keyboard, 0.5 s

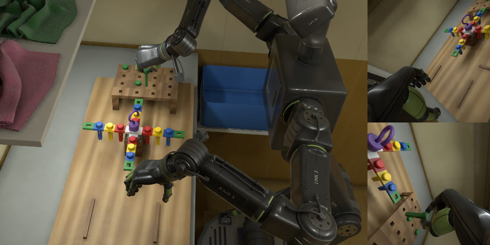R -74 944 1292, -9 82 57, -99 -1 -15, 7, tips 15 30 124, 16 62 125, 7 44 67, -10 40 59, -21 40 54. L -27 931 750, 0 100 -2, 89 -1 -46, 66, tips 15 -6 124, 21 -87 125, 4 -87 125, -13 -87 121, -27 -87 110. Base. Camera 1161, 4 67 74, 100 -6 0

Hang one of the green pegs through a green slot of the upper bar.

R> a79 s86 q35 x7 middle 0 1 -4 ring -1 2 -2 little -1 1 -2
